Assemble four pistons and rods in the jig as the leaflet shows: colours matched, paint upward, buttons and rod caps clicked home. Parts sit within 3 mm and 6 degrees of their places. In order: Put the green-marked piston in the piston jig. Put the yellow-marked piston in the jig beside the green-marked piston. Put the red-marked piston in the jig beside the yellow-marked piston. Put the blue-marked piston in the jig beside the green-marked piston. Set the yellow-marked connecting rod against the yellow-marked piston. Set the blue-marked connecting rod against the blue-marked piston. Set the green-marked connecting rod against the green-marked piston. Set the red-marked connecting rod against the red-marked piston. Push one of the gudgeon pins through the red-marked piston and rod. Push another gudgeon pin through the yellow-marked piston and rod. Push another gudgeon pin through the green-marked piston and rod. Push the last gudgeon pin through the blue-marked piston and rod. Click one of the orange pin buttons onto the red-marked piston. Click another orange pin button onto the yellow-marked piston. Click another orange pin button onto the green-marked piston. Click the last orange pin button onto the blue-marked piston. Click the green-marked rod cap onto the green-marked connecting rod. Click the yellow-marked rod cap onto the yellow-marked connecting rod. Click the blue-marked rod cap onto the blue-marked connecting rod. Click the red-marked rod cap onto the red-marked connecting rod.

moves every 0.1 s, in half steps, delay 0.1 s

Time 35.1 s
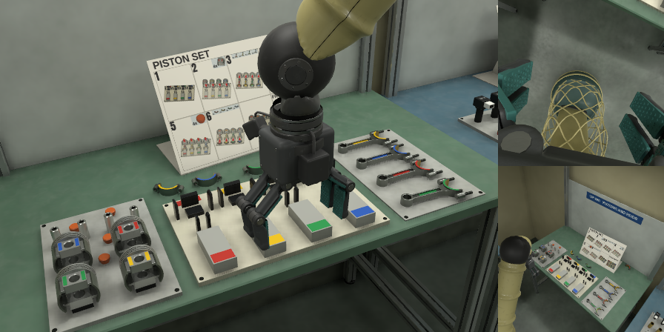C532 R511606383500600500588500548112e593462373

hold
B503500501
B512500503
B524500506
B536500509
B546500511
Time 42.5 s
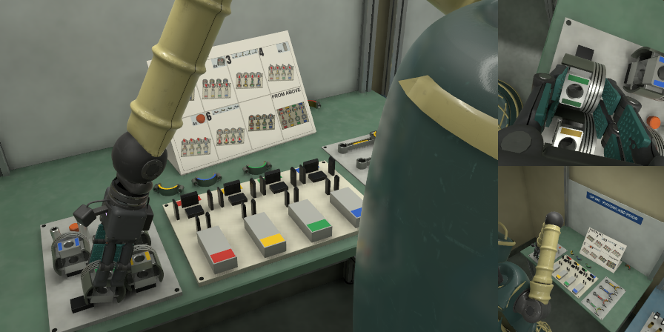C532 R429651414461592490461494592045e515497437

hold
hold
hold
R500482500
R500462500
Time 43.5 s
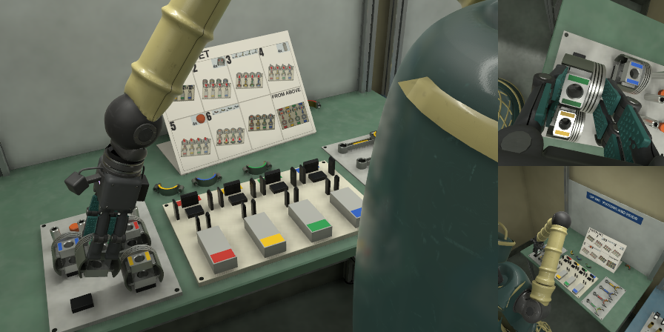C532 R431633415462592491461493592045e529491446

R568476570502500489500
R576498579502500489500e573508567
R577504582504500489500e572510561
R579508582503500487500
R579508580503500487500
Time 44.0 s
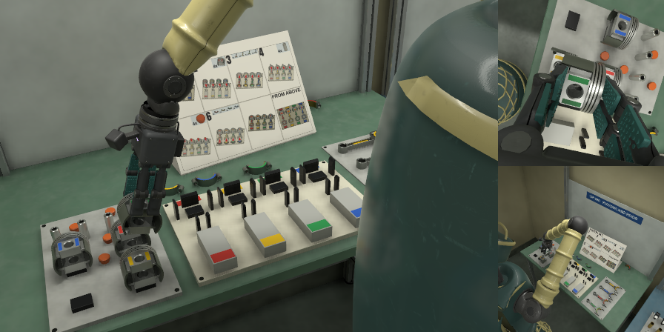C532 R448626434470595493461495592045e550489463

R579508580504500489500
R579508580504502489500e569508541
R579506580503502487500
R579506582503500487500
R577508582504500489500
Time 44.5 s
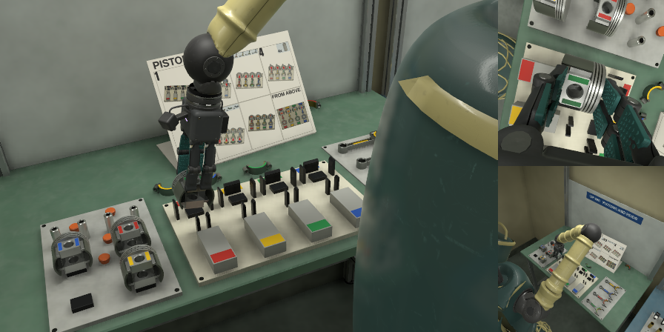C532 R469628455480598495461497592045e568492474

R576508579504500489500e564512528
R579506580503502487500e563512524
R579506580503502487500e560510521
R577506582504500489500e560510519
R577508580504500489500e555510516
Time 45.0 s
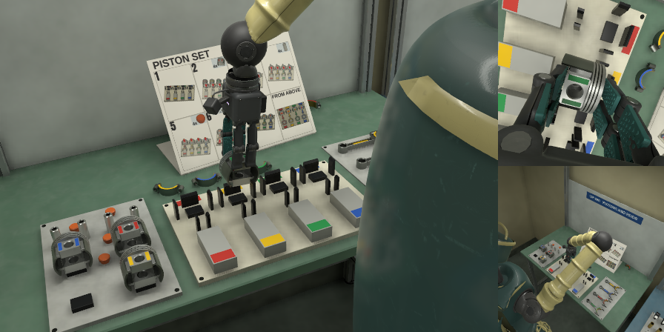C532 R490631477491600497461499592045e586495481

R571512576504500489500e546512514
R565516567504502489500e535512510
R546520547
R525520527503500495500
R509512510
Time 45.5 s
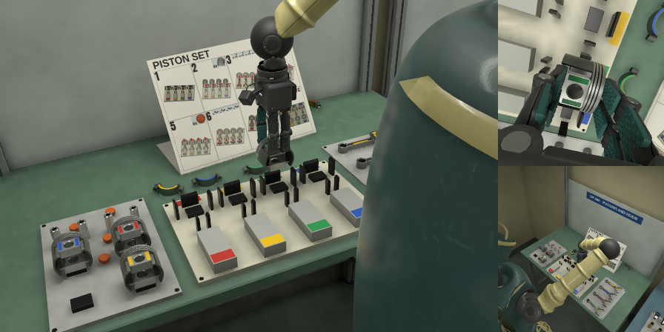C532 R507635495499600499462500592045e598498485

hold
R500498498
hold
R500500500
R498510500499500502500
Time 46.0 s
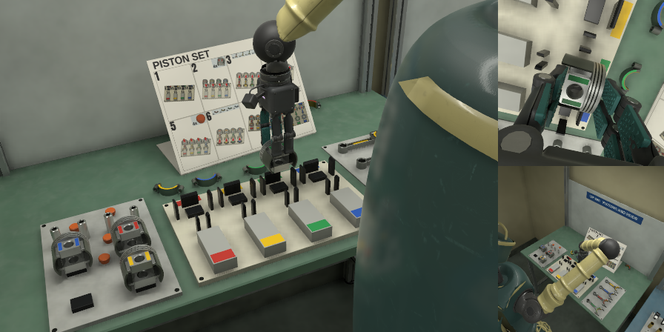C532 R509637496500600500461500592045e597499485

R498522499
R498532499
R498536499
R500532498e491522513
R500528500500500502500e495520512
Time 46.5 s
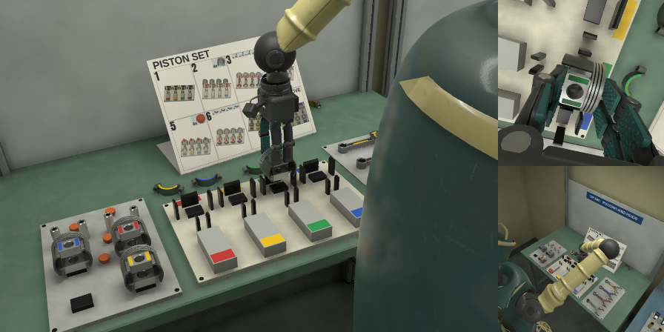C532 R508643496499600499461501592045e595502487

R502522500
R500516500
hold
hold
R500500500
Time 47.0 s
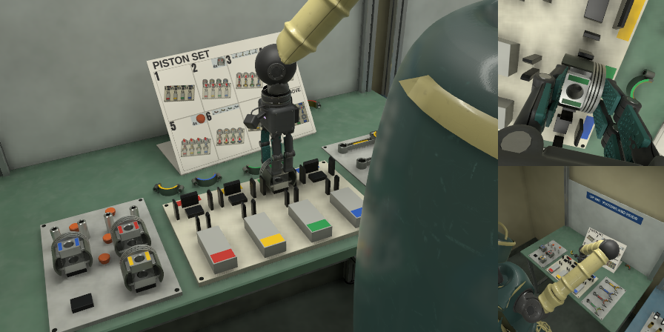C532 R508649496499600499461500592045e593506489

hold
R500502500500500500511
hold
hold
hold
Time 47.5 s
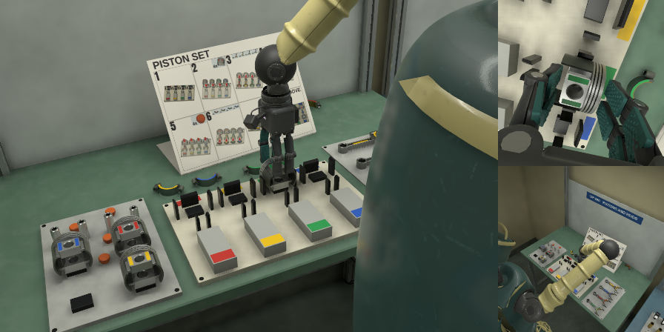C532 R508649496499600499461501592056e593506489

hold
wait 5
R497484497
R491468490500500500506
R475458471
R455458451
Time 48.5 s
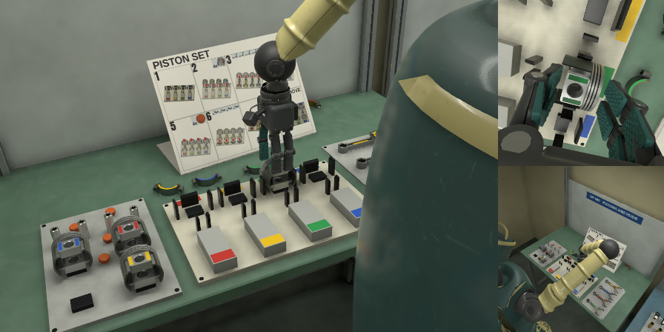C532 R507646495499600499461500592056e593504488

R439470434e447478478
R433486424500498498500e433486477
R428494421e422488475
R430496420e421490471
R430496420e423492469
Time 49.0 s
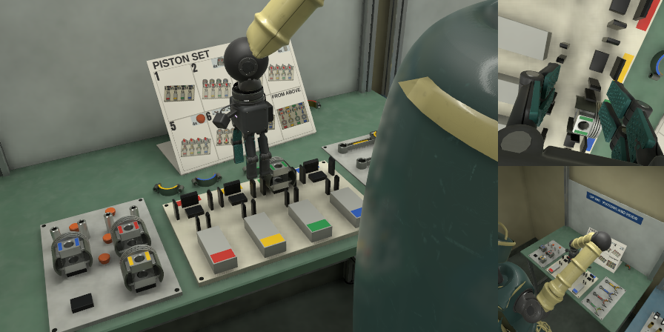C532 R492640478500600499460501592062e578498482

R430496420500498500500e425496469
R428496421e424496467
R430496420e424498465
R430496420e428500464
R430496422e429502461
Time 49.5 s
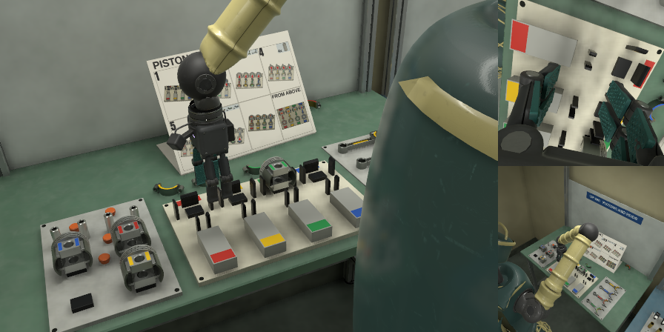C532 R473639457500600499460501592062e557496473

R430496420500498502500e431504459
R430496420e432506457
R430498420e432510455
R432500422500500500500e434512456
R436502429e436514458
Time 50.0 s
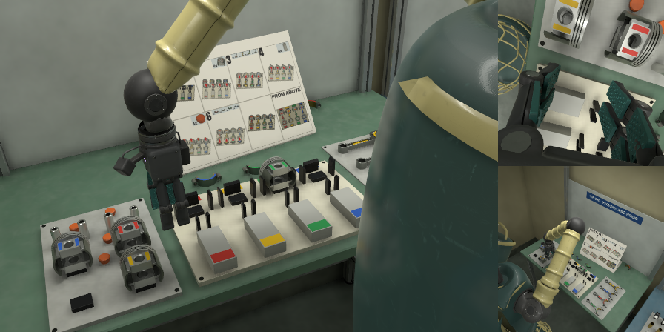C532 R454638436500600500459500591062e537497461

R444508435e444516462
R460514454
R478516475
R492510492
hold
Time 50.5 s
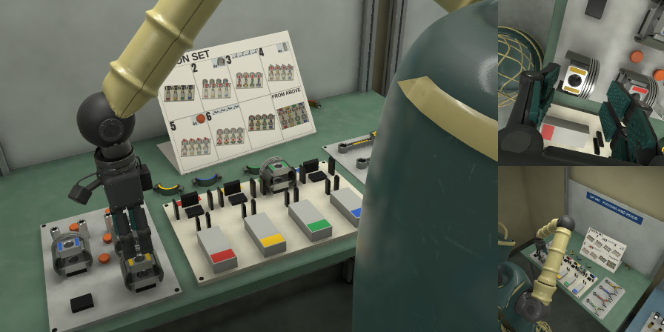C532 R441640422500600500459500591062e524501452

hold
R500500500500498500500
hold
hold
R504510501500504500500
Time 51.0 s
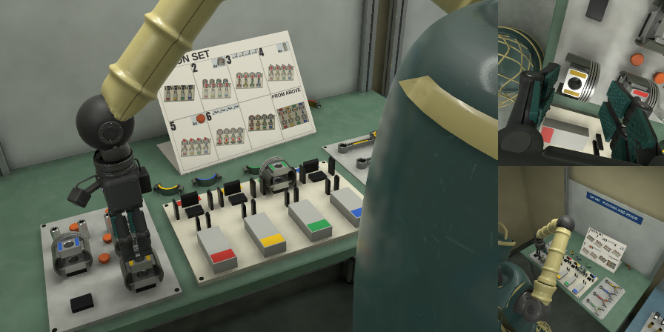C532 R441641421500600500458500591062e524502452

R506522501500508500500
R506530501500506500500
R502532500500504500500
R502528500
R500520500
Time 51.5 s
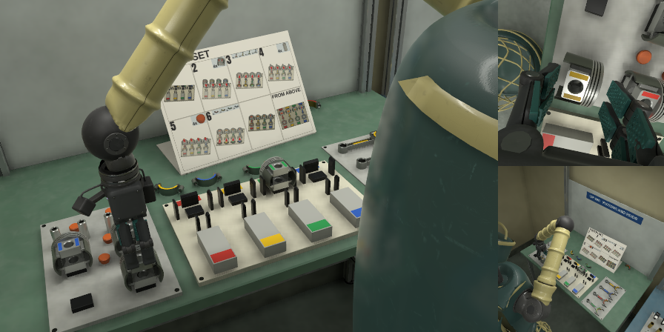C532 R442647422500600500462500593062e521504451

R500508500
hold
R500500500500500500460
R500500500500500500460
R500500500500500500460
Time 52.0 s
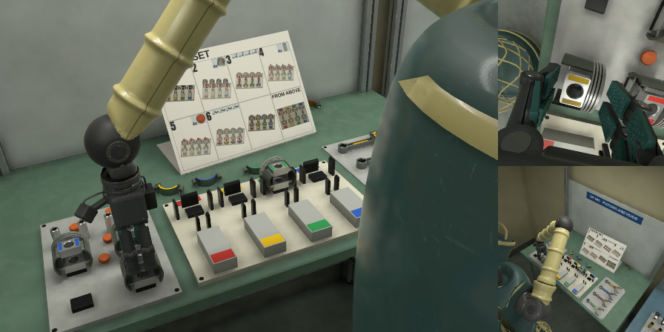C532 R442649422500600500462500593057e520505451

R500500500500500500490
R500500500500500500490
R500500500500500500490
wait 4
R500484500e509492502
R500464500e519480504
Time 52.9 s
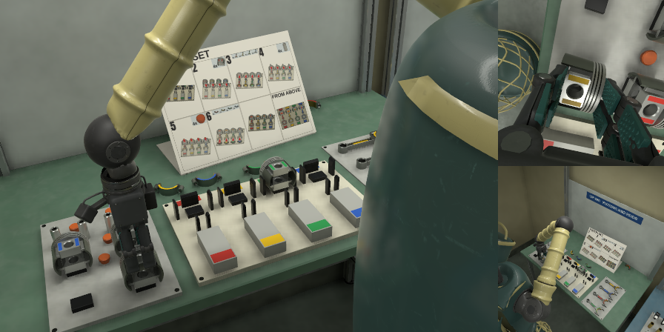C532 R442649422500600500462500593045e520505451

R500434498e531464503
R504412501e542454504
R518414523e556456518
R532428550e567464531
R546460573e570478545
